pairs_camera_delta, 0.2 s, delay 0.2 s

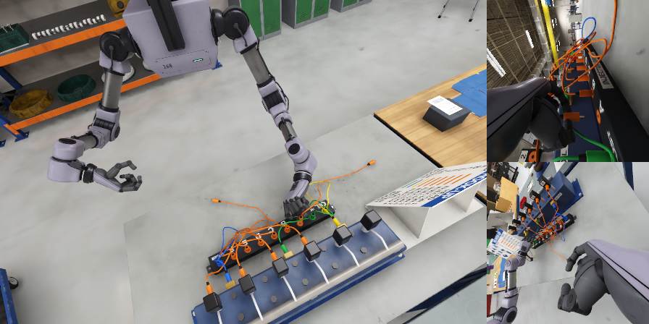R -364 34 820, 81 -42 41, 40 90 14, 12, tips 16 27 108, 23 65 109, 5 43 74, -11 40 66, -27 38 59. L 205 206 827, 33 93 -18, 87 -23 44, 3, tips 14 -33 109, 22 -56 110, 5 -45 62, -12 -43 55, -28 -40 50. Base. Camera 893, -13 -60 -79

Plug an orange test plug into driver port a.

R: position x=+0 y=+0 z=+0 rotation rx=+0.1 ry=+0.0 rz=-0.1 grip=+1 thumb thumb_x=+0 thumb_y=-1 thumb_z=+0 index index_x=+0 index_y=+0 index_z=+0 middle middle_x=+0 middle_y=+0 middle_z=+0 ring ring_x=+0 ring_y=+0 ring_z=+1 little little_x=+0 little_y=+0 little_z=+0 | L: position x=+2 y=+12 z=+16 rotation rx=+3.3 ry=-2.1 rz=+0.5 grip=-3 thumb thumb_x=+2 thumb_y=-8 thumb_z=-3 index index_x=-1 index_y=+7 index_z=-4 middle middle_x=+0 middle_y=+0 middle_z=+0 ring ring_x=+0 ring_y=+1 ring_z=+0 little little_x=+0 little_y=+1 little_z=+0 | base forward=+0 left=+0 turn_left=+0.0
